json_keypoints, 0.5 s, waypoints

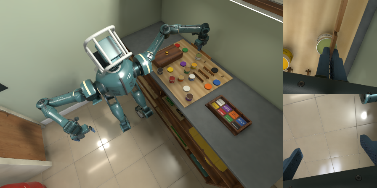R 230 -405 33, -1 -1 -100, 0 100 -1, 110. L 99 777 116, 1 11 -99, 2 99 11, 4. Base. Camera 672 -94 947, -48 19 -86, 52 85 -10
{"right": {"points": [231.1, -403.1, 152.8, 230.3, -469.6, 33.6, 230.0, -339.6, 32.0]}, "left": {"points": [98.1, 763.5, 235.6, 99.3, 789.1, 117.8, 98.7, 765.4, 115.0]}, "base": [0.0, 0.0, 0.000]}

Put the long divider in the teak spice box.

{"right": {"points": [231.1, -403.3, 152.8, 230.3, -469.7, 33.6, 230.1, -339.7, 32.1]}, "left": {"points": [248.8, 666.4, 235.9, 250.2, 683.4, 116.7, 249.8, 663.4, 115.5]}}
